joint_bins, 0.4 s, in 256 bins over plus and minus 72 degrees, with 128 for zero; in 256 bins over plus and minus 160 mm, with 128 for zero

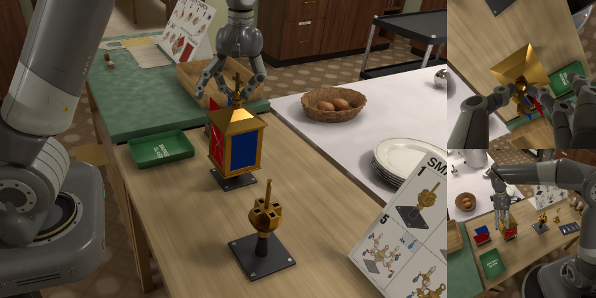R joints 10 23 51 93 -43 86 -136, 522 258 1044, 0 0 -100, -90 43 0, 17, tips 0 -22 175, 30 94 176, 0 18 177, -30 103 173. Torso joints 669. Camera 248 -574 1456, 23 79 -56, 96 -26 2

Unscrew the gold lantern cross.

128 128 128 128 128 128 128 37 128 103 139 128 128 128 128 163 147 128 125 130 128
